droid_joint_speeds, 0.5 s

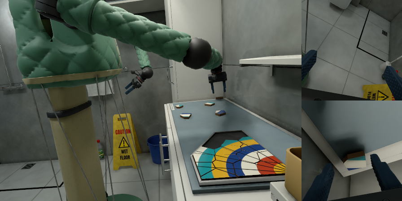R joints 64 -5 -87 72 -121 73 -7, 729 373 76, 12 22 -97, -99 11 -10, 60. L joints 7 97 -72 142 91 -77 64, 64 433 122, -82 -14 -55, -29 94 20, 110. Torso joints 858. Camera 515 -877 305, -20 96 -20, 98 18 -11

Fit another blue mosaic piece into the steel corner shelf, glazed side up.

[-0.01, -0.12, -0.01, -0.18, -0.01, -0.05, 0.00, 0.45, 0.00, 0.00, 0.00, 0.00, 0.00, 0.00, 0.01, 0.00, 0.000]
